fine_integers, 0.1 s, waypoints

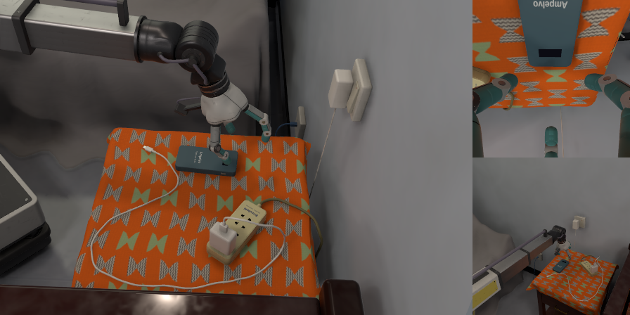R 738 553 640, 28 25 -93, -23 96 19, 89, tips 0 -53 147, 45 26 147, -46 26 147. Camera 1221 9 1382, -45 50 -74, 69 72 6
73766,55310,63985,-2802,27958,3218,8911,0,-5254,14697,4539,2614,14655,-4564,2644,14663

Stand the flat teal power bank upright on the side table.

73766,55319,63736,-2801,27959,3215,8965,0,-5236,14697,4614,2643,14658,-4582,2626,14657
